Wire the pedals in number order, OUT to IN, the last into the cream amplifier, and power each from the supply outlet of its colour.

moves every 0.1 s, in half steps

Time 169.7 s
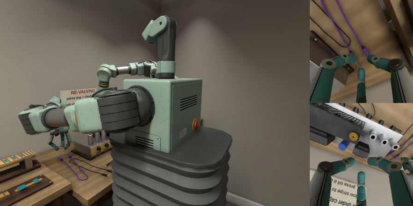C510 R417553506482597516434500425032t500476646i520512646m479512647e494489520 L372598464498600505436503423030t500523647i520489646m480489646e397538394

L478486487t500501500
hold
hold
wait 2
R494502489 L501488492
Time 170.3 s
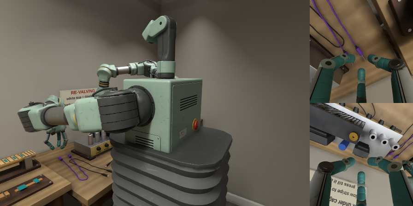C510 R417553506482597516434500425032t500476646i520512646m479512647e494489520 L369596462496600503436500423031t500524647i521488646m480488647e396536394

R486506481 L499476486
R471516464500502500500 L496456475
R454524449 L494438462
R437534432 L490420447
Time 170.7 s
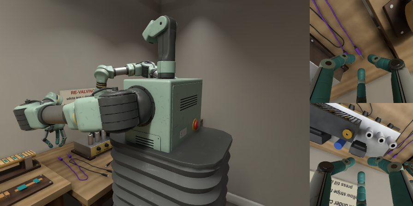C510 R413555502482597516434500425032t500476646i520512646m479512647e489491517 L368591459496600503436500423031t500524647i521488646m480488647e395533390

R424540419500502500500 L487412432
R418546411 L483414418
R417552410 L482426406
R421560414498502501500 L480446393
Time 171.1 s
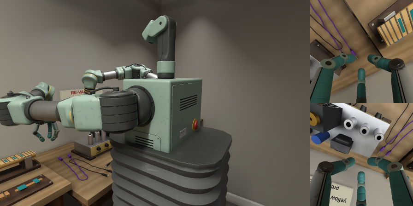C510 R400563489483597517433501426032t500476646i520512646m479512647e475496507 L365578447496600504436500423031t500524647i521488646m480488647e390526378

R428570421 L477462382
R437584432 L475478376
R446596441501502502500 L474484375
R456602451 L478488387
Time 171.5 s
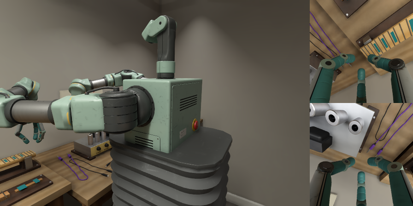C510 R388576477483597516432500426032t500476646i520512646m479512647e462506496 L361573428496600504436500423031t500524647i521488646m480488647e387523360

R464600459501502502500 L481490402
R476588471 L488492427
R484572479 L493494448
R493550490 L498494471
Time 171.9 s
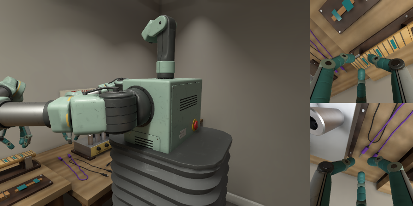C510 R383592471483597517432501427032t500476646i520512646m479512647e457517488 L358572414496600504436500423031t500524647i521488646m480488647e387522347

R498532497
R502516499
hold
R504500499
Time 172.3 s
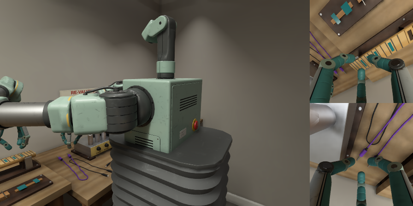C510 R382596471483597517432500427032t500476646i520512646m479512647e456521487 L357572412496600504436500423031t500524647i521488646m480488647e388522346

hold
hold
hold
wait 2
R505496504 L504496505
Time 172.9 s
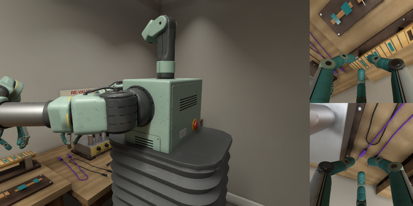C510 R382596471482597517432500427032t500476646i520512646m479512647e456521487 L357572412496600504436500423031t500524647i521488646m480488647e388522346

hold
hold
hold
hold
R500510500500502500500
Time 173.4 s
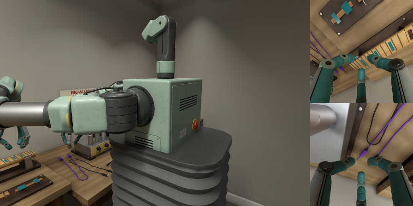C510 R382596471482597517432500427032t500476646i520512646m479512647e456521487 L357572413496600504436500423031t500524647i521488646m480488647e387522346

R496524498500504500500
R488550497500506500500
R482566496500508500500
R485570496
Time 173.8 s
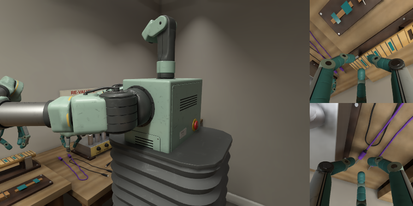C510 R380603471483597517430500429032t500476646i520512646m479512647e454526484 L357572413496600504436500423031t500524647i521488646m480488647e387522346

R492566499
R497552500
R503540500
R504524499
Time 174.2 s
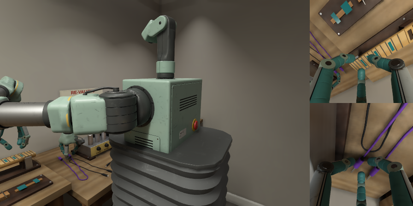C510 R378613470484597518428501430032t500476646i520512646m479512647e453534479 L357572413496600504436500423031t500524647i521488646m480488647e387522346

R506514501t500504500i497498500m504498500
R504508502m505497500
R505510504t500508500i495497501m508496500
R505510504t500504501m505497500
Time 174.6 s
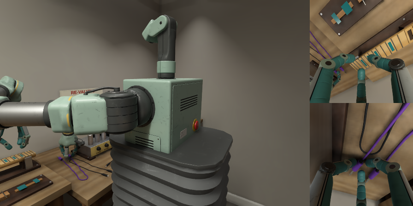C510 R378614470483597517429500430021t500480646i515509645m483510647e453535478 L358572412496600504436500423031t500524647i521488646m480488647e387522346

R505510504t500504500m505497500
Rt500499500i500499502m501499499
Rt500507497i495497498m510494495
Rt500522488i479487485m527484481
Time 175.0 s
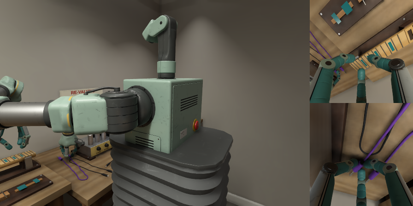C510 R378614470483597518429500430014t500483646i511507645m487508646e453535478 L358572413496600504436500423031t500524647i521488646m480488647e387522346

Rt500533478i467480469m537478465
Rt500535474i465478463m536477461
R503506500498500501500m531477463 L503498500
Ri467479465
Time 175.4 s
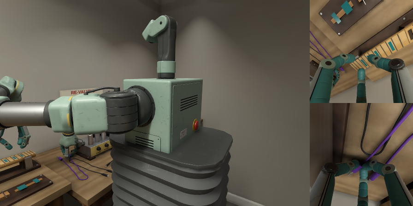C510 R378615471484597518428501430005t500486644i507507643m497508643e453535478 L358572413496600504436500423031t500524647i521488646m480488647e387522347

hold
hold
R504498499
R504492499
R504484499
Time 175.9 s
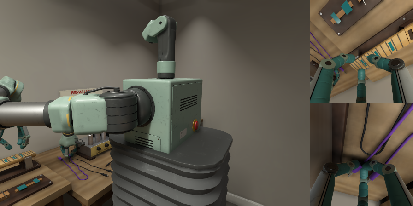C510 R378615470483597517429500430005t500486644i507507643m497508643e453535478 L357572413496600504436500423031t500524647i521488646m480488647e387522346

R504474499
R506466501t500529481i471481472m527478471
R507462500t500524486i476484480m521481479
R510450503
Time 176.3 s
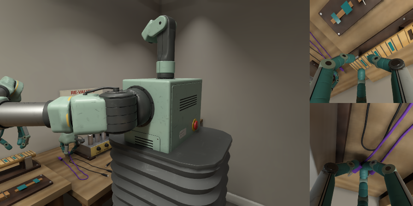C510 R378610470483597517428500430006t500486645i507507643m497508643e453532480 L357572413496600504436500423031t500524647i521488646m480488647e387522346

R512436506 L504496502
R517414512 L507498512
R524396519 L510500527
R531380524 L517500552
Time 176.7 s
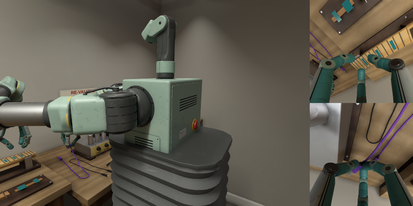C510 R380597473483597517428500430006t500486645i507507643m497508643e455523485 L358572415496600504436500423031t500524647i521488646m480488647e387522347

R538372531 L520502577
R546372538 L527504602
R551376544 L531506622
R561386552 L534512632
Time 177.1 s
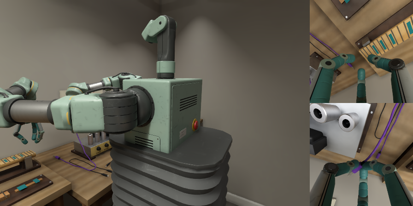C510 R387577479483597517428500430006t500486645i507507643m497508643e461509494 L362573432496600503436500423031t500524647i521488646m480488647e387522361

R569398558m522481478 L534518632e521518634
R582414569e570436567 L534534625
R590428577 L532552613
R597438582i476484479 L528568597
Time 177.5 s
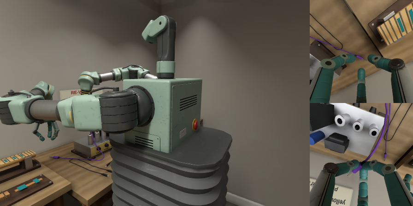C510 R399563490483597517428500430006t500486645i507507643m497508643e473497506 L366579452496600503436500423031t500524647i521488646m480488647e391526381

R598444584 L523582580
R590450577 L517582560
R578456567 L513572540
R560466550 L508552521
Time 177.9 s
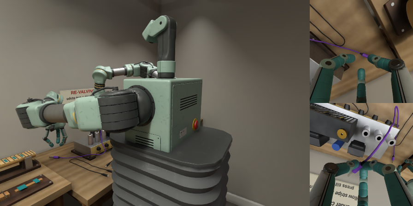C510 R413555503483597517429499430006t500486645i507507643m497508643e488491517 L369593462496600503436500423031t500524647i521488646m479488647e396533393

R542476533 L504534509
R525484516
L503506498
hold
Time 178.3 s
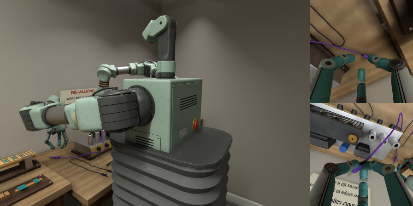C510 R417553506483597517429500430006t500486645i507507643m497508643e494490520 L369596463496600503436500423031t500524647i521488646m479488647e397536395

hold
hold
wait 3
R499496496 L501496494
hold
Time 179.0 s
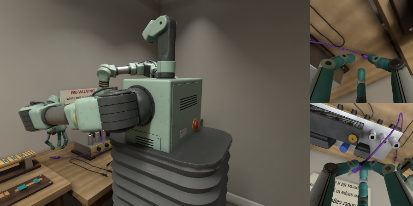C510 R417553506483597517428500430006t500486645i507507643m497508643e494489520 L369596463496600503436500423031t500524647i521488646m479488647e397536394

hold
hold
hold
L500500500501494502500
L497504502504486505500
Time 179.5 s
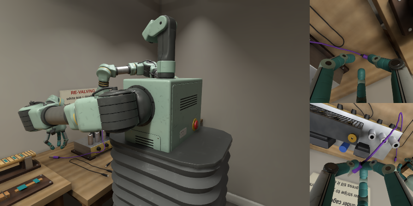C510 R417553506483597517428500430006t500486645i507507643m497508643e494489520 L369596463496600503437500423031t500524647i521488646m479488647e397536394

L494512509506474508500
L490516513507464512500
L488520517508456514500
L484520519509454516500e512508523
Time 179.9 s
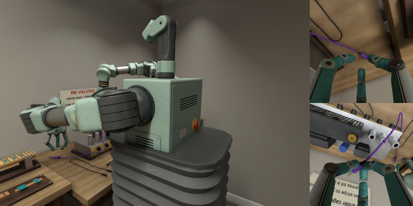C510 R417553506483597517428500430006t500486645i507507643m497508643e494489520 L367599465490599505451500413031t500524647i521488646m479488647e398539395

L484520519508452517500e514502529
L487522520506454515500e518498534
L489526516505460514500e519504536
L490532513504468512500e522510536
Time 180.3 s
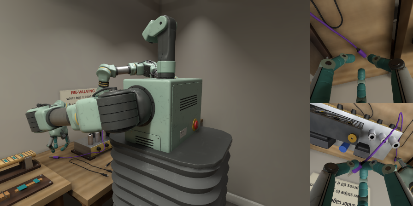C510 R417553506483597517428500430006t500486645i507507643m497508643e494489520 L364603468480598505475500403031t500524647i521488646m479488647e399539399

L495540506502480509500e523522530
L500546503501490504500
L500546497
L502542496
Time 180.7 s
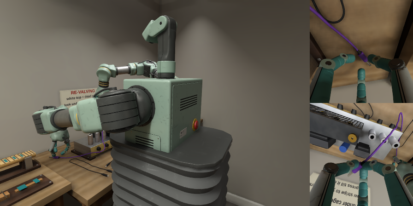C510 R417553506483597517428500430006t500486645i507507643m497508643e494489520 L363610470476597503484500401031t500524647i521488646m479488647e402543402

L502530496
L502520496t500496500i497502500m504502500
L503510498t500495500i496502500
Lt500491500i494503501m505502500
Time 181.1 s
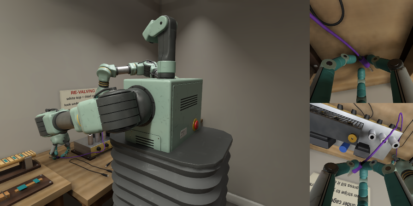C510 R417553506483597517428500430006t500486645i507507643m497508643e494489520 L363614470476597504484500401025t500521647i517490645m482489647e403545403

L499510496t500495500m505503500
Lt500495500m504503500
L498508494t500500499i503498502m504503500
Lt500485493i486508492m517510490
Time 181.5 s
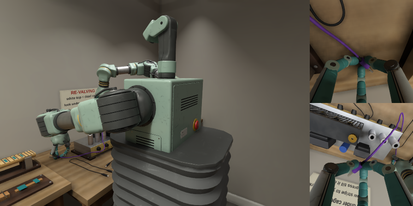C510 R417553506483597517428500430006t500486645i507507643m497508643e493490520 L363614470476597504484500401016t500516647i513492645m486492647e404545403

Lt500472482i471517476m531518473
Lt500464472i463523461m538523459
R500498497 L502506496t500465473i466523463m532523463
Lt500466475i467523465m530524466
